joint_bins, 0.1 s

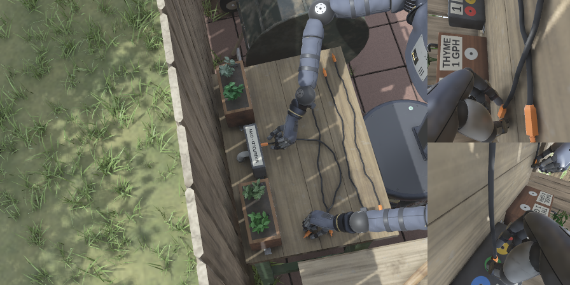R joints 82 13 -105 80 28 -26 -11, 671 83 47, 87 -1 -49, -10 98 -18, 11, tips 15 28 125, 15 66 125, 7 43 74, -10 41 66, -21 39 59. L joints 84 72 -111 87 108 -9 -72, 618 440 12, 57 30 -76, -53 85 -6, 11, tips 12 -29 124, 15 -65 125, 6 -44 74, -10 -40 66, -21 -39 59. Torso joints 680. Base. Camera 764 845 1894, 6 -40 -91, -97 18 -15

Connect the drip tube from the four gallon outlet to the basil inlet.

128 128 128 128 128 128 128 30 128 128 128 128 128 128 128 128 128 128 128 128 128 128 128 128 128 128 128 128 128 128 30 130 128 128 128 128 128 128 128 128 128 128 128 128 128 128 128 128 128 128
